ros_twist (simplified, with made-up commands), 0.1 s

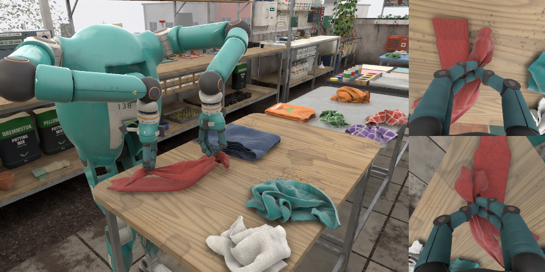R 366 -112 889, -5 -7 -100, -73 68 -1, 0, tips 0 -5 142, 12 6 144, -12 7 145. L 438 94 887, -1 6 -100, 99 17 0, 0, tips 0 5 142, 12 -7 145, -12 -7 145. Base. Camera 1034 -534 1317, -65 65 -39, 71 71 -1

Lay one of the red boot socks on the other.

right_twist: {linear: {x: -0.081, y: -0.007, z: -0.006}, angular: {x: -0.15, y: 0.11, z: 0.00}}
right_gripper: {position: 0.000}
right_thumb: {thumb_x: 0.000, thumb_y: 0.000, thumb_z: 0.000}
right_index: {index_x: 0.000, index_y: 0.000, index_z: 0.000}
right_middle: {middle_x: 0.000, middle_y: 0.000, middle_z: 0.000}
left_twist: {linear: {x: -0.067, y: -0.001, z: -0.006}, angular: {x: 0.13, y: 0.03, z: 0.01}}
left_gripper: {position: 0.000}
left_thumb: {thumb_x: 0.000, thumb_y: 0.000, thumb_z: 0.000}
left_index: {index_x: 0.000, index_y: 0.000, index_z: 0.000}
left_middle: {middle_x: 0.000, middle_y: 0.000, middle_z: 0.000}
cmd_vel: {linear: {x: 0.000, y: 0.000}, angular: {z: 0.00}}
